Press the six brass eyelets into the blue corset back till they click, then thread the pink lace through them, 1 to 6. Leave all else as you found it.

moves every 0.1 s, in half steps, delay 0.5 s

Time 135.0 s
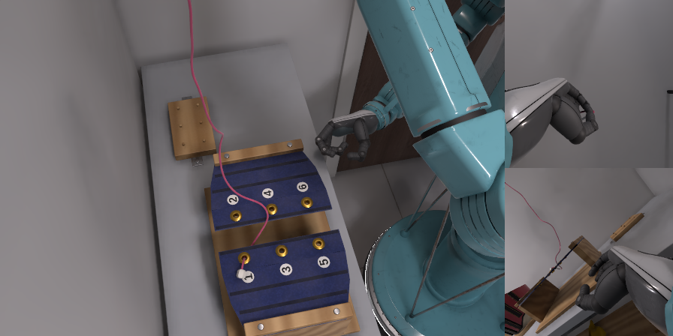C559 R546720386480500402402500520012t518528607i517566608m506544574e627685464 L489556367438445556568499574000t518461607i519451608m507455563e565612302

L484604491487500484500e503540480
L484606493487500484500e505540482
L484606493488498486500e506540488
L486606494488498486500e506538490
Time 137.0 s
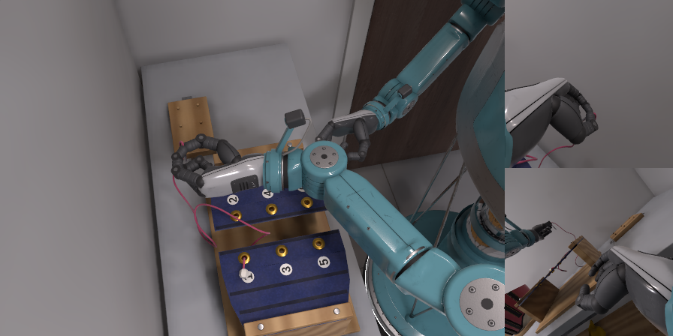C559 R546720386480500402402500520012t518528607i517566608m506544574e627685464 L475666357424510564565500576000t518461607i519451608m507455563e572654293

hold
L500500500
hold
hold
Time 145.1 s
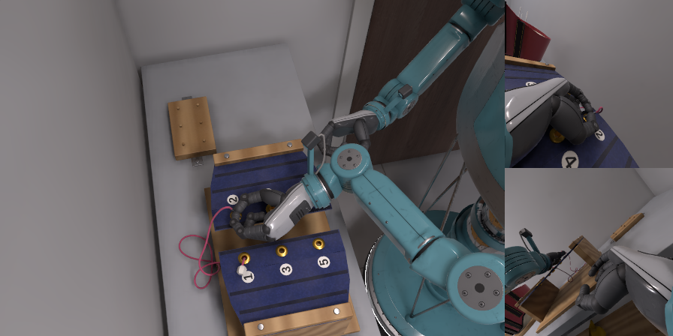C559 R546719386480500402402500520012t518528607i517566608m506544574e627685464 L493701347409534522523500597000t518463608i520449608m506457568e583673305

hold
Lt501489494i502510494
hold
Lt501488493i502511493m500499499
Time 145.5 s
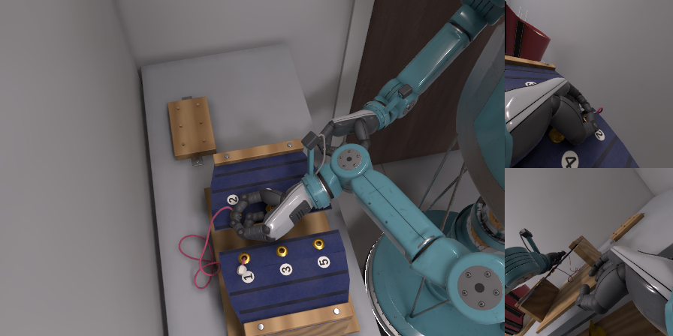C559 R546719386480500402402500520012t518528607i517566608m506544574e627685464 L493701348409534522523500597000t518463608i519450608m507457569e583673305

hold
Lt501486492i502512492m500500498
hold
hold
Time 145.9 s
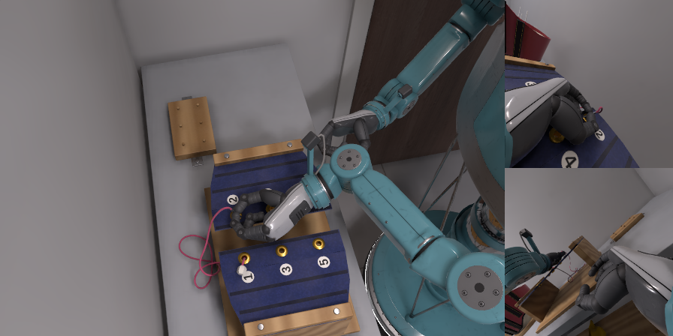C559 R546719386480500402402500520012t518528607i517566608m506544574e627685464 L493701347409534522523500597000t518463608i519450608m507457568e583673305

Lt501485491i502513491m500500499
hold
Lt501484490i502514490m500499499
hold
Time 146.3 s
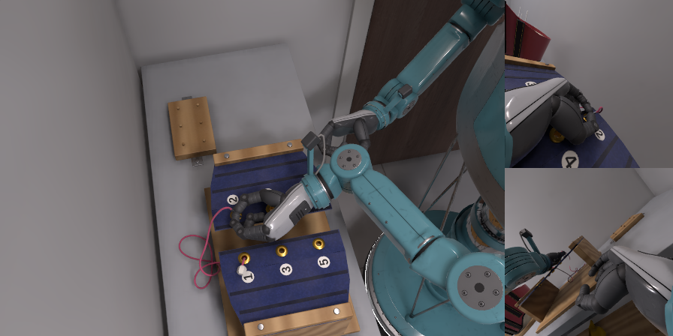C559 R546719386480500402402500520012t518528607i517566608m506544574e627685464 L493701347409534522523500597000t518463608i520450608m507456567e583673305

Lt502483489i503515489m500499499
hold
Lt502482488i503516488m500500499
hold
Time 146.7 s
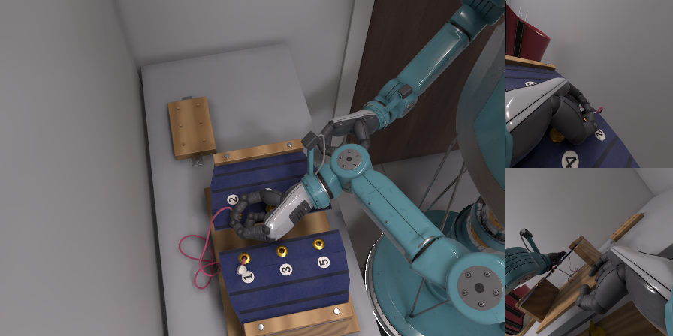C559 R546719386480500402402500520012t518528607i517566608m506544574e627685464 L493701347409534522523500597000t518463608i520450608m507456566e583673305

hold
hold
hold
hold
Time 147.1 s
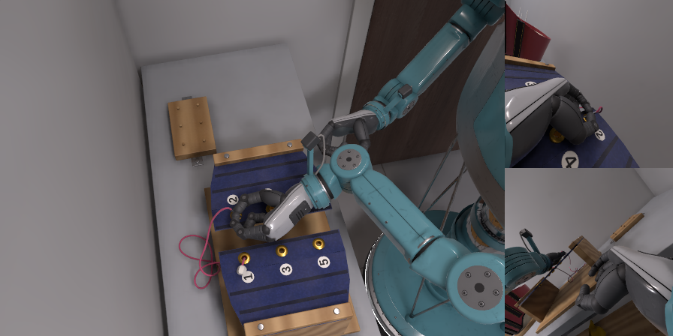C559 R546719386480500402402500520012t518528607i517566608m506544574e627685464 L493701347409534522523500597000t518463608i519450608m507455565e583673305

Lt502481488m500500499
hold
hold
hold
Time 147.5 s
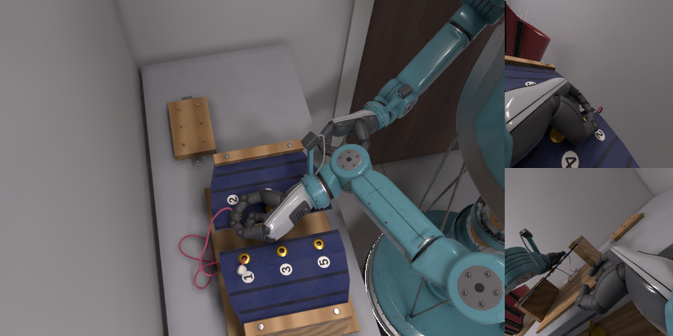C559 R546719386480500402402500520012t518528607i517566608m506544574e627685464 L493701347409534522523500597000t518462607i519450608m507455564e583673305

hold
hold
hold
hold
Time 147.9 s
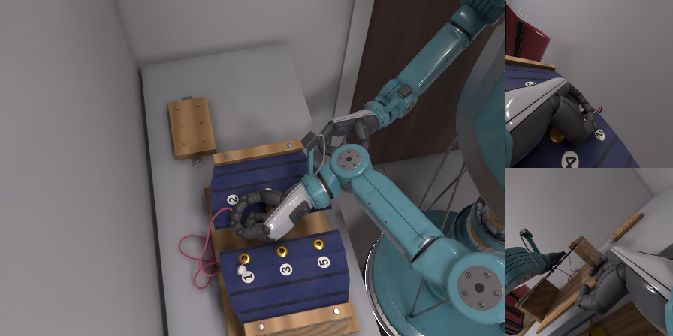C559 R546719386480500402402500520012t518528607i517566608m506544574e627685464 L493701347409534522523500597000t518462607i519450608m507455563e583673305

hold
hold
hold
hold
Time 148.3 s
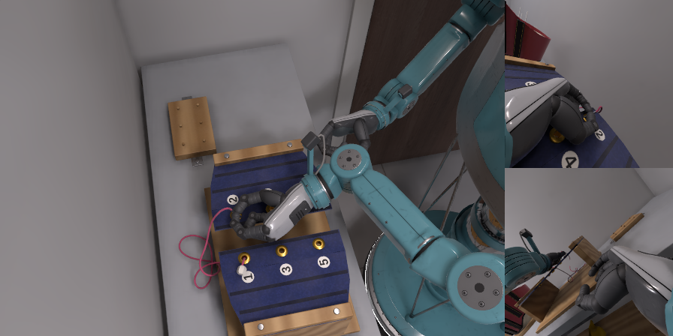C559 R546719386480500402402500520012t518528607i517566608m506544574e627685464 L493701347409534522523500597000t518462607i519450608m507455563e583673305

hold
hold
hold
L498496502
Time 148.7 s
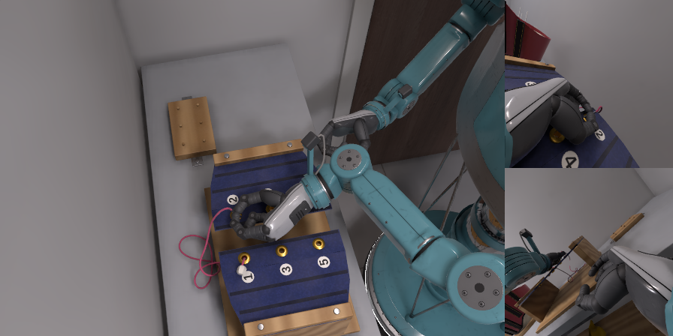C559 R546719386480500402402500520012t518528607i517566608m506544574e627685464 L493701347409534522523500597000t518462607i519450608m507455563e583673305

L498488502
L496482502
L496482500
Lt501486492i503514490m500500499
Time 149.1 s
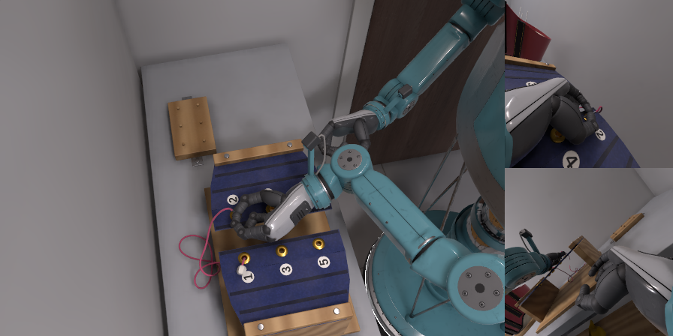C559 R546719386480500402402500520012t518528607i517566608m506544574e627685464 L493701347409534522523500597000t518462607i519450608m507455563e583673305

L500496500t500491495i502510493m500499499
Lt500492495
hold
hold
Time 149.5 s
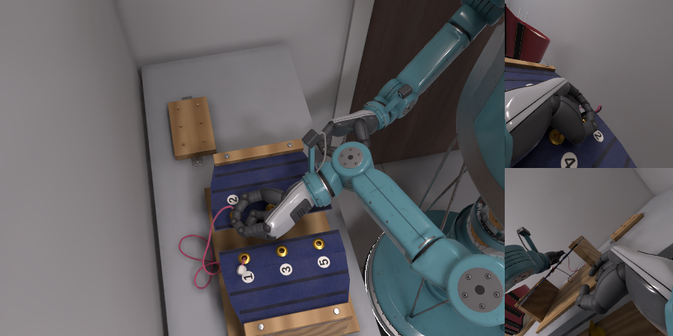C559 R546719386480500402402500520012t518528607i517566608m506544574e627685464 L493698348409535522523500597000t518461607i519450608m507455563e583673305

hold
Rt503502501i500503502m500500501
Rt523513502i498515509m499502517
Rt541531495i502550506m497527544
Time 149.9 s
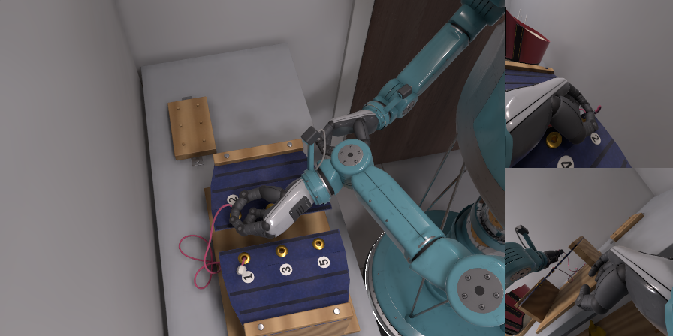C559 R546719386480500402402500520012t518528607i517566608m506544574e627685464 L493697348409534522523500597000t517462607i519450608m507454562e583673305

Rt543547482i508567491m497579544
Rt523555470m499599514
Rt498549468i508525485m501581481
Rt488530480i504509492
Rt491512492i501501500m501511490
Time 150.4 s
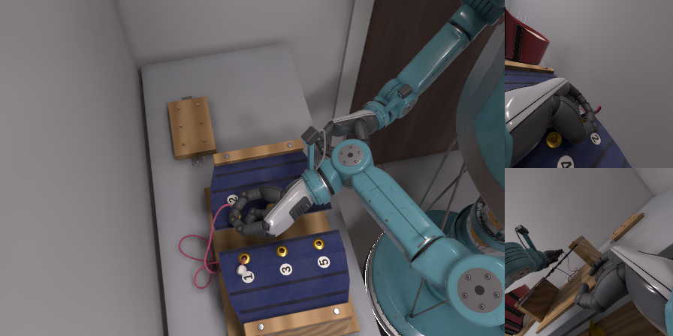C559 R546719386480500402402500520010t532535610i516576615m506544586e627685464 L493697348409534522523500597000t517462607i519450608m507454562e583673305

Rt497494505i494479517m499481513
Rt495479513i490446528m499431521
Rt484465513i493421521m501401489
Rt472456503i497432506m503421458
